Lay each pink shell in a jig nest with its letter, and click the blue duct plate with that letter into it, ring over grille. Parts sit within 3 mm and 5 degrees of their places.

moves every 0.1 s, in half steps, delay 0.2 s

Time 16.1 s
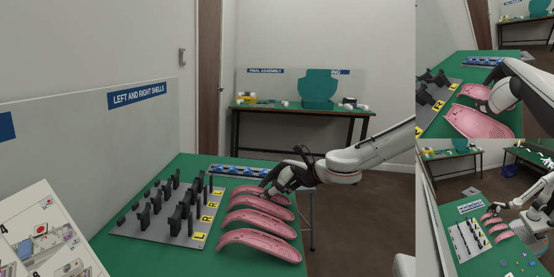C517 R549609455432571514518497598028t521533677i521603678m509561603r486557591l470555583e674512386

Rt501508499m500500495r500500496l501501496
Rm500500496r500501496
Rt500507499m500500496r500501496l500501497
R500486500m500500496r500501496l500501497
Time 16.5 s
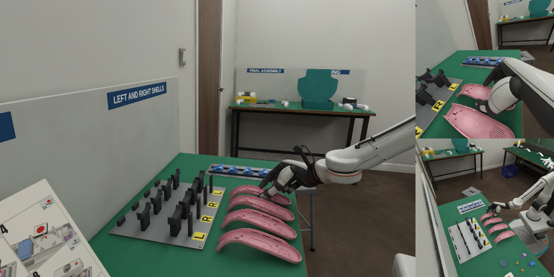C517 R549609455432571514518497598026t522534677i522602678m509561596r486557586l470556578e674512386

R500462500m500500496r500501496l500501497
R491436505500500498500m500501497l500501497
R474416508499500496500m500501497r499502498
R458408512497502491500
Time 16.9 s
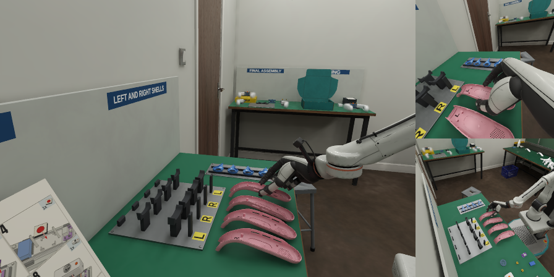C517 R549602456432572515518497598026t521534677i522602678m509561591r486558582l469558574e677512385

R447406514497502491500t501506499m500502498r499502498l500501499
R434422520497502491500
R417444525497502491500
R405470528497502491500
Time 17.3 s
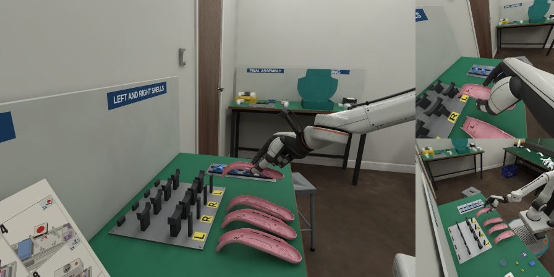C517 R538583459437576514519498598027t521534677i522601678m509564589r485560580l469559572e671511387

R396486530497500491500
R396496530499500494500
R398498531499502494500
R396498530499502494500
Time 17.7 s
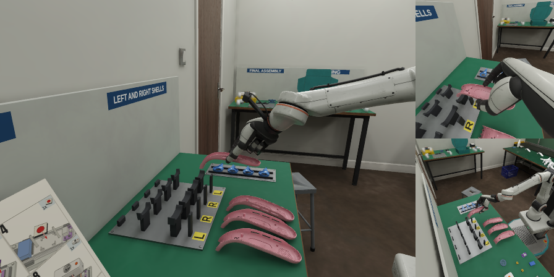C517 R516579465443581512520499598027t521534677i522601678m509564589r485560580l469559572e648514394

R394496530499502494500
R402498529501502496500
R411500526501502496500
R419508524499502496500
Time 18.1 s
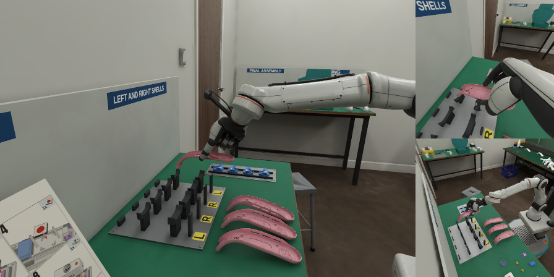C517 R494580471449585512522500598027t521534677i522601678m509564589r485560580l469559572e623525401

R434528520499500496500
R453548515501500496500
R476552508500502498500
R493540503
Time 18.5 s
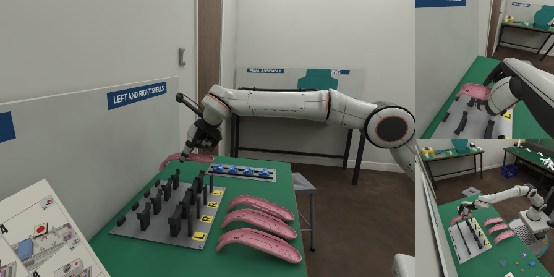C517 R479587475454588511523500597027t522534677i522601678m509564589r485560580l469559572e605540406

R502520502500500500500
hold
hold
hold
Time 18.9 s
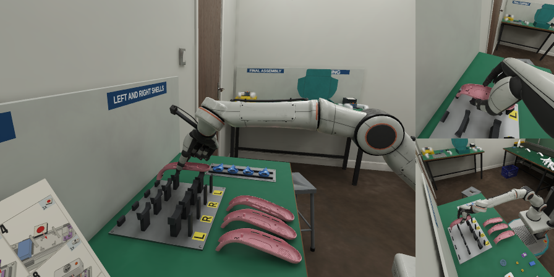C517 R478593475455589511523500597027t522534677i522601678m509564589r485560580l469559572e603542407

hold
hold
R504496501
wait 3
R500504500
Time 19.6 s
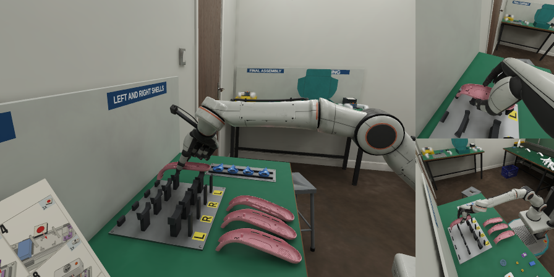C517 R478593475455589511523500597027t522534677i522601678m509564589r485560580l469559572e604541406

R498510500
R500518500
R502520500502500500500
R502520500
R502518500
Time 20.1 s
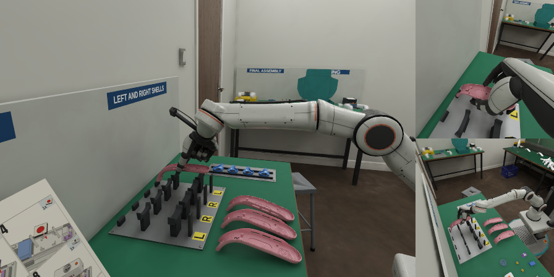C517 R478596475455589511523500597027t522534677i522601678m509564589r485560580l469559572e603542406

R502514500
R502510500
hold
R502500500t502507499i500494499r500501500
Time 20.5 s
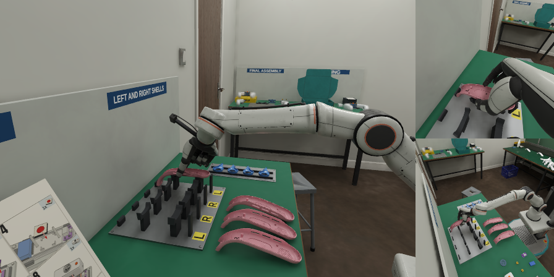C517 R478600475455589511523499597027t522534677i522601678m509564589r485560580l469559572e603542406

hold
hold
Rt501505499i501495499
Rt500502500i500498500
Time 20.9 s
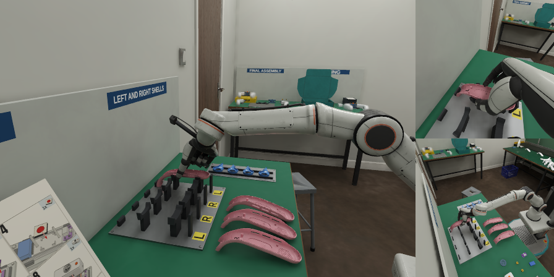C517 R478600475455589511523499597028t522533677i521602678m509564589r486561580l469559572e603542406

Rt500499500i500501500
Rt500499500i500501500
Rt500498500i500502500
Rt500498500i500502500
Rt500496500i500504500
Rt500495500i500503500m500499502r500499501l500499501
Ri500501500m500499508r500497504l501497504
Rt499497500m500497510r500496506l502496505
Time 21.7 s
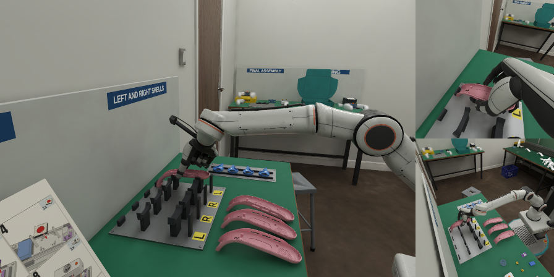C517 R478600475455589511523499597035t522529677i521607678m509564589r486561580l469559573e603542406

Rm500498510r500498508l501498507
Rm500500508
Rr500500503l501499504
Rm500501503r500500503l501500502
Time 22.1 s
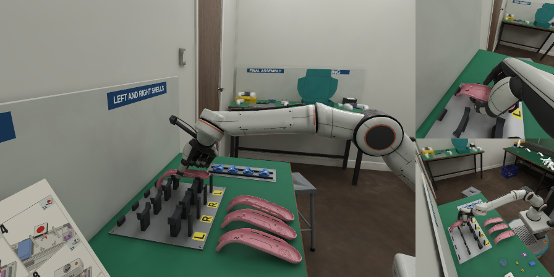C517 R478600475455589511523499597036t521526677i521607678m509561602r486557589l469556580e603542406

Rr500500503l501500503
R504494501m500500501r500500503
R504476501r500500502
R507456497
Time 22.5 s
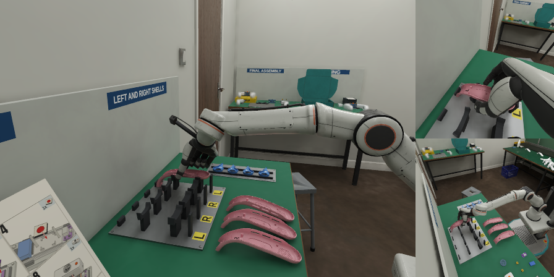C517 R478600475455589511523499597037t521526677i521607678m509562605r486557592l470555584e603542406

R527448486500502502500r500500501
R549454471501502506500
R569470460503502509500
R578490454503502509500
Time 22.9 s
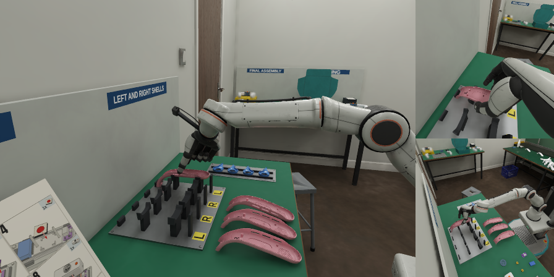C517 R483591473453587512524499597037t521526677i521607678m509562605r486557594l470555584e609535404

R585502449503502509500
R590502445505502509500
R592500446505502507500
R594500444503504507500
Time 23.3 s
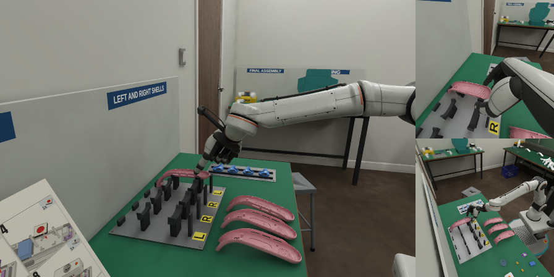C517 R500590462446583516525498597037t521526677i521607678m509562605r486557594l470555584e630520396

R592504446501504508500
R592508446503502509500
R592516446503502509500
R589524447503504509500
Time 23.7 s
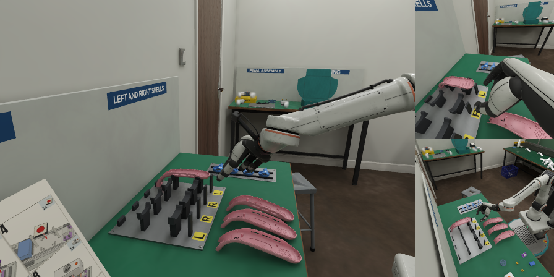C517 R520590450440578519527497596037t521526677i521607678m509562605r486557594l470555584e651513390

R585530449503504507500
R583532450503502507500
R572528457501502506500
R553522470499502504500
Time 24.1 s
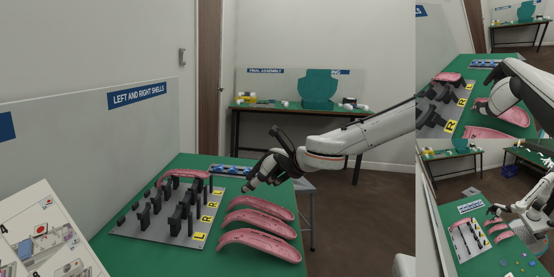C517 R538596439435573523530496595037t521526677i521607678m509562605r486557594l470555584e668511388

R529512484
R509504495500500500500
R500500500
hold
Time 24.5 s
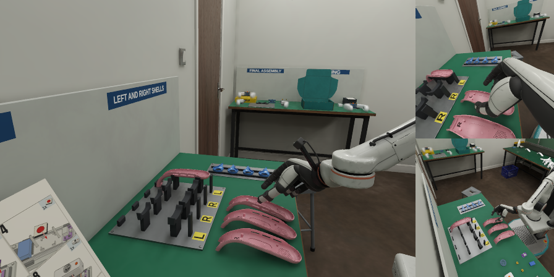C517 R546599434433571524530496595037t521526677i521607678m509562605r486557594l470555584e674512388

hold
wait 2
R500500500
hold
hold
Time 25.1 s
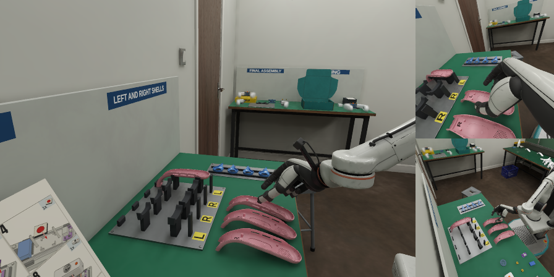C517 R546599434434571524530496595037t521526677i521607678m509562605r486557594l470555584e674512388

R500510502498498498500
R499520504
R501528504
R502528502
R502528502
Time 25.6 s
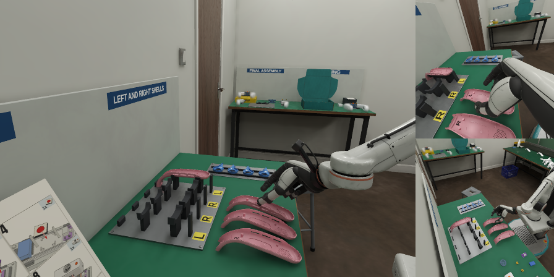C517 R545602435434572523530497595037t521526677i521607678m509562605r486557594l470555584e672512388

R502524502
R502518500
R502512500
hold
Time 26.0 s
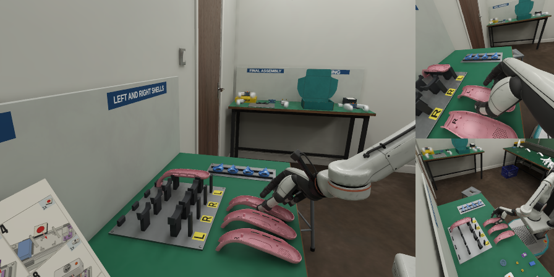C517 R546608435434572523530497595037t521526677i521607678m509562605r486557594l470555584e669511388

hold
hold
Rt500506500i500496500
hold
Rt500506500i500496500
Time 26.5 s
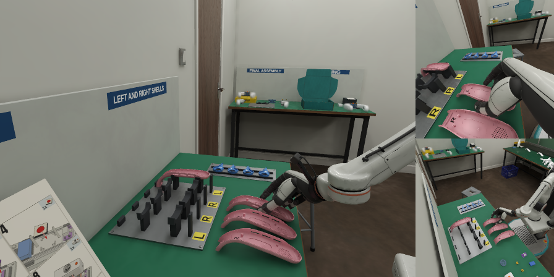C517 R546609435434572523530497595037t521526677i521607678m509562605r486557594l470555584e668511388

Rt500505500i500496500
Rt500501500i500499500
Rt500504499i500496499m500500499r500500498l500501499
Rt501506499i501493499m500500495r500500496l501500496
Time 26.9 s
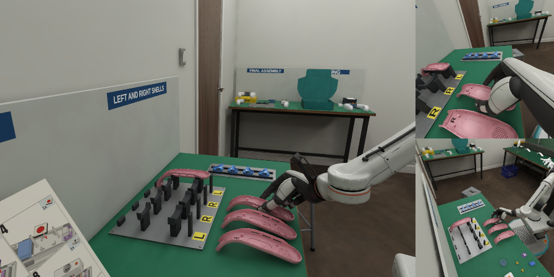C517 R546609435434572523530497595029t521532677i521603678m509562605r486557593l470555584e668511388

Rr500500496l501501496
Rt501507499i501493499m500500495r500500496l501501496
Rm500500496r500500496l501501496
Rt500508499m500500496r500501496
Rm500500496r500501496l500501497
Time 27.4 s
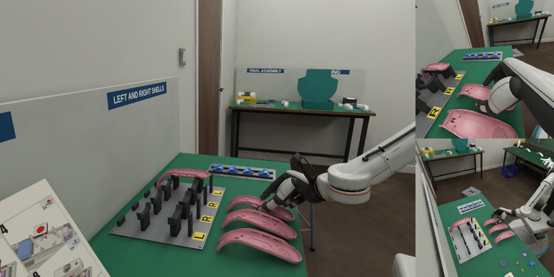C517 R546609435434572523530497595027t521533677i522601678m509562598r486557588l470557578e668511388

Ri500493499m500500496r500501496l500501497
R500486500t501506499m500500496r499501496l500501497
R500462500m500501496r499501497l500501497
R490436498498500498500
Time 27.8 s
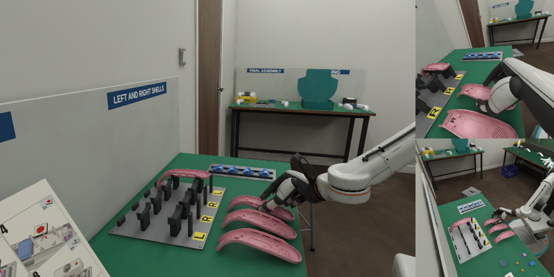C517 R546608435434572523530497595026t521534677i521601678m509562593r486558582l470558574e669511388

R475416494497498495500m500502498r500502498l500501499
R461408492497498493500
R449408488497498493500
R434422484497498493500r499502499
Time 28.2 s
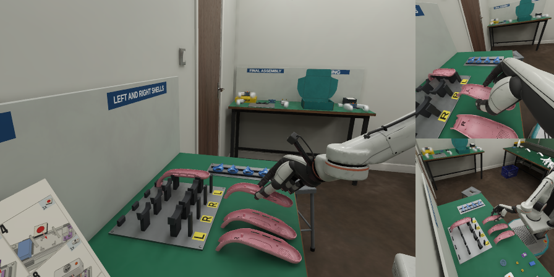C517 R541591434436574521529497596027t521534677i521601678m509564589r486560580l469559572e672512388

R416444479497498493500
R402470477497498493500
R397488474497498493500
R397496474499496494500
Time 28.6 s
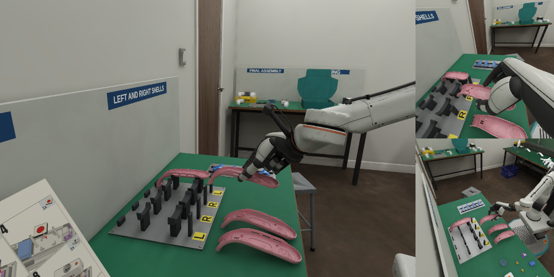C517 R523579429441579519528498596027t522534677i521601678m509564589r485561579l469559572e657512388

R397498474499496496500
R395498473497498495500
R397498474497498495500
R401496474498496498500
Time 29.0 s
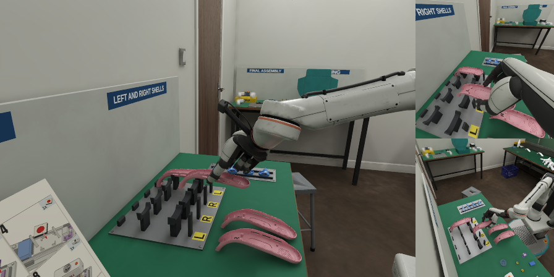C517 R501579423446583516527498596027t522534677i521601678m509564589r485561579l469559572e633518386

R406496477498496498500
R412496478498498498500
R428498483498498498500
R441498487498498500500
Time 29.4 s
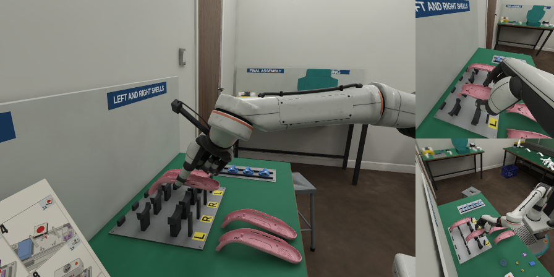C517 R480579417450586514525499597027t522534677i521601678m509564589r485561579l469559572e611532383

R447498488498498502500
R449514488498496500500
R453538489499496496500
R465550492499498496500
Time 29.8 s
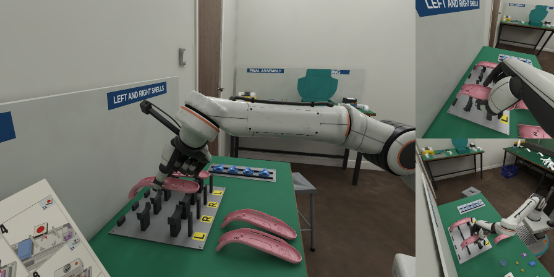C517 R468581414452587512524500597027t522534677i521601678m509564589r485561579l469559572e596548382

R482550497498498498500
R496534499
R502514502
Rt499507498
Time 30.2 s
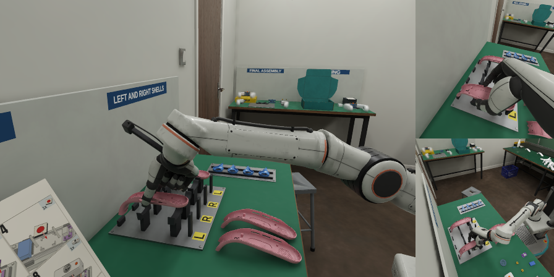C517 R463592412455589511523500597027t522534677i521601678m509564589r485561579l469559572e590557381

hold
hold
R504496501
hold
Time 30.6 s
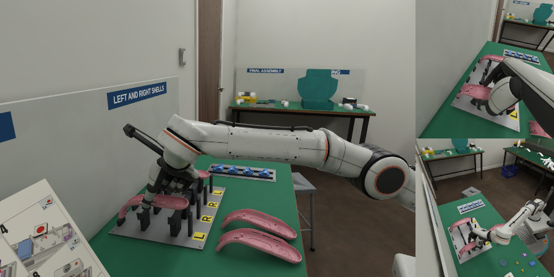C517 R463593412454588510523500597027t520534676i521601678m509564589r485561579l469559572e590557381

R504500501502502498500
R504506501507504497500t501506499
R502516500
R504522501
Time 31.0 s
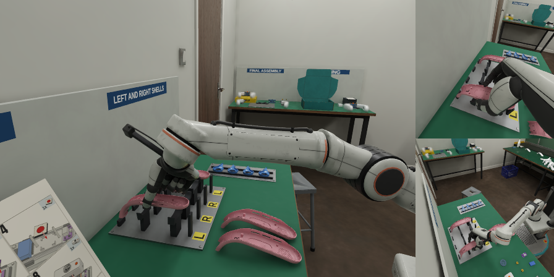C517 R463593413456589513524498597027t520534676i521601678m509564589r485561579l469559572e589559381

R504520503
R504518503
R502514502
R504510501
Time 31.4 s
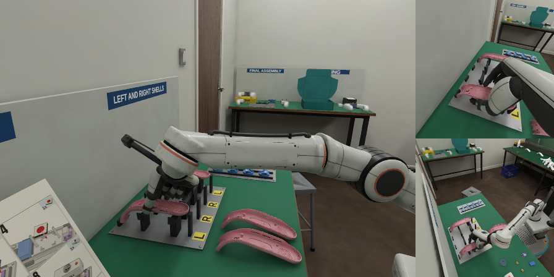C517 R463598413456589514524497597027t521534676i521601678m509564589r485561579l469559572e590557381

R504504501
hold
hold
hold
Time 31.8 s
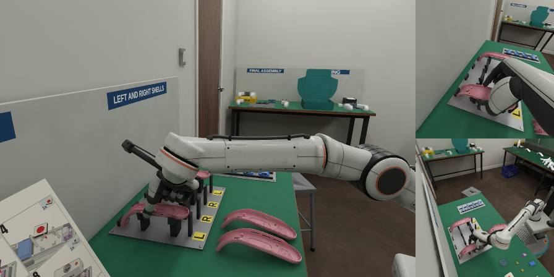C517 R463600413456589514524497597027t521534676i521601678m509564589r485561579l469559572e590557381

hold
hold
R504496501
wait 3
Rt501503500i501496500
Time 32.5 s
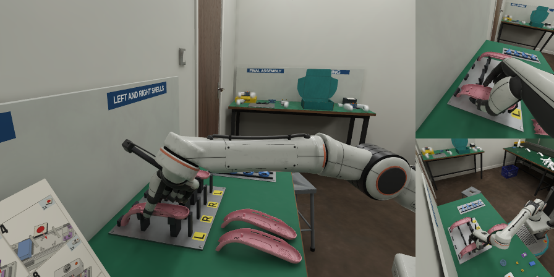C517 R463600413456589514524497597027t521534676i521601678m509564589r485561579l469559572e591556381

Rt500501500i500499500
Rt500499500i500501500
Rt500499500i500502500
Rt500498500i500502500
Rt500498500i500502500
Rt500496500i500503500
Rm500500501r500500501l500500501
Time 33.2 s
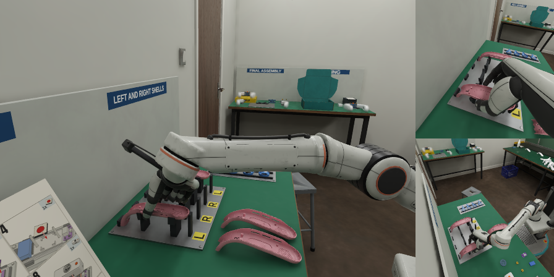C517 R463600413456589514524497597031t521531676i521604678m509564589r485561579l469559572e591556381

Rt500496500i500501500m500499507r500500504l500500504
Rm500497510r500499506l501497507
Rt501498500m500498511r501495507l501498505
Rm500500508r500497507l502497505
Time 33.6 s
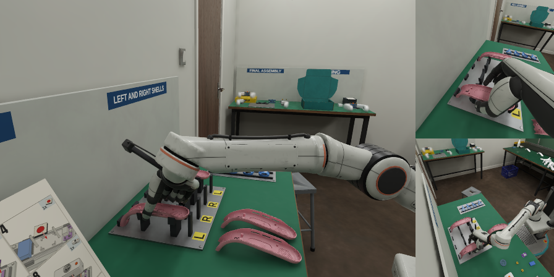C517 R463600413456589514524497597036t520527676i521607678m509563594r485561582l469559575e591556381

Ri500501500r500499506l501498504
Rm500500503r500501504l501499504
Rr500500503
R504488501l500500502
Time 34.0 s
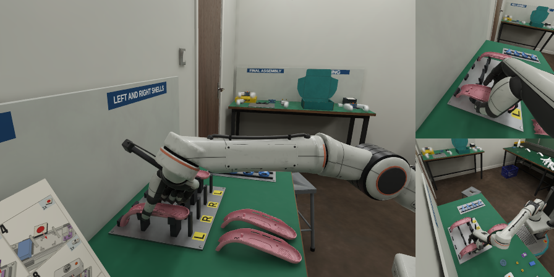C517 R463600413456589514524497597037t521526676i521607678m509562604r486557591l470555582e591556381

R504468501
R512454498
R530462492502500502500
R544470489501500504500
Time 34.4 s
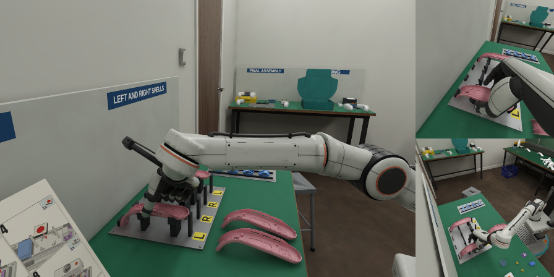C517 R463595413456589514525497597037t522526676i521608678m509561605r486557593l469555585e591556380

R555478486499500506500
R561488483499500508500
R568496480501498506500
R576500478501498506500
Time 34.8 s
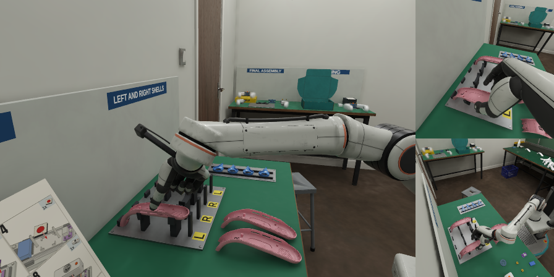C517 R473590410452587514524498597037t522526676i521608678m509561605r486557593l469555585e605538380

R587500477499500508500
R595500472499500508500
R599500473501500508500
R602504471501500508500
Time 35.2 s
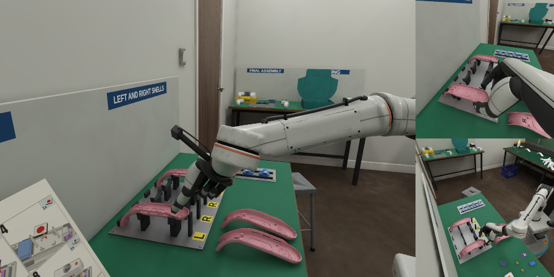C517 R489590405446583514523499597037t522526676i521608678m509561605r486557593l469555585e624523380

R602510471501500508500
R600516471499500508500
R597522473499500508500
R595526474501500508500
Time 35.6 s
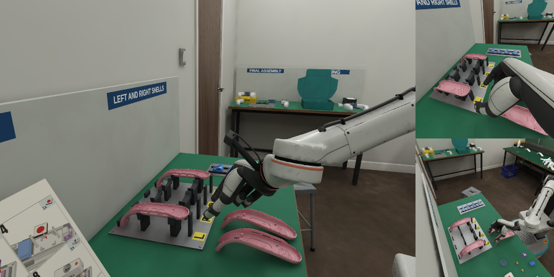C517 R513591397438577514522501597037t522526676i521608678m509561605r486557593l469555585e645515382

R593530474501500508500
R583528477499500506500
R561522483499500504500
R538514492500500502500
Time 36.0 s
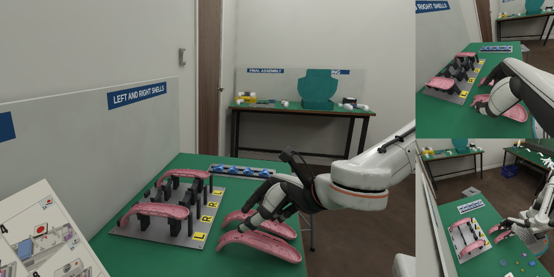C517 R530596392432572514522502598037t521526676i521608678m509561605r486557593l469555585e660512385

R517506497
hold
hold
hold
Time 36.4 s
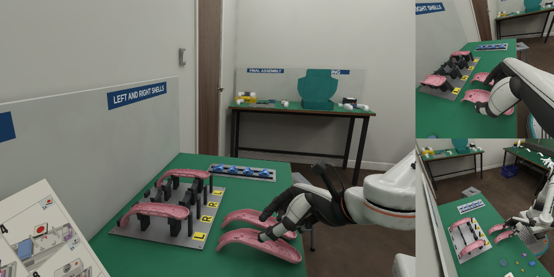C517 R537599390430571513521502598037t521526676i521608678m509561605r486557593l469555585e663512386

hold
R500498502
hold
R500500502
